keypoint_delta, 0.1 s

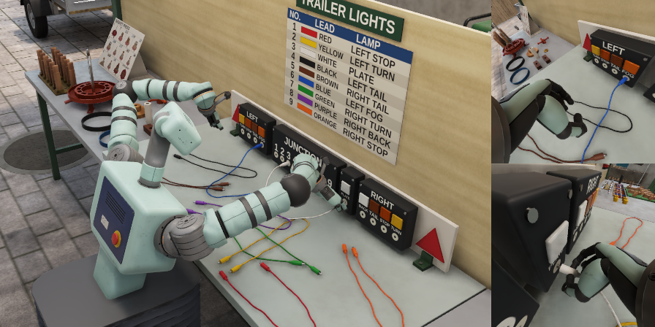R 319 1071 1563, 38 83 42, 53 17 -83, 2, tips 14 28 90, 17 48 91, 6 38 52. L -96 926 1863, 44 90 -7, 38 -26 -89, 12, tips 15 -22 90, 14 -57 91, 5 -37 62. Base. Camera 1918, 0 50 87, 100 0 0

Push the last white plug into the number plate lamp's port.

R502499501501500497497498504t503513494i501487491m500500501 L501500500497502505501500497t500500500i500500500m500500501 B500500500
